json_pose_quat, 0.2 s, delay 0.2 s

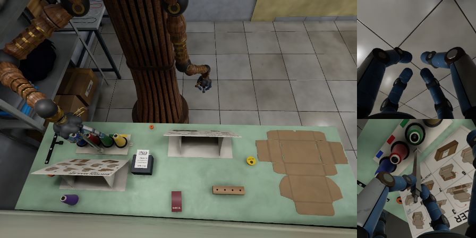R 605 -267 1049, 0 0 -100, 100 1 0, 7, tips 0 -13 178, 116 0 177, 0 13 178, -121 0 175. L -178 442 425, 0 0 -100, 0 -100 0, 30, tips 0 24 178, 25 0 179, 0 -25 179, -25 0 179. Base. Camera 973 334 1975, -46 -7 -89, -6 100 -5
{"right": {"position": [0.605, -0.267, 1.049], "rotation": [0.000, -0.704, -0.710, 0.001], "gripper": 0.007, "thumb": [0.000, -0.013, 0.178], "index": [0.116, 0.000, 0.177], "middle": [0.000, 0.013, 0.178], "ring": [-0.121, 0.000, 0.175]}, "left": {"position": [-0.178, 0.442, 0.425], "rotation": [0.000, 1.000, 0.000, -0.001], "gripper": 0.030, "thumb": [0.000, 0.024, 0.178], "index": [0.025, 0.000, 0.179], "middle": [0.000, -0.025, 0.179], "ring": [-0.025, 0.000, 0.179]}, "base": [0.000, 0.000, 0.000]}

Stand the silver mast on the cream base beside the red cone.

{"right": {"position": [0.606, -0.266, 1.045], "gripper": 0.000, "thumb": [0.000, 0.008, 0.163], "middle": [0.002, -0.019, 0.154]}, "left": {"thumb": [0.000, 0.025, 0.178]}}
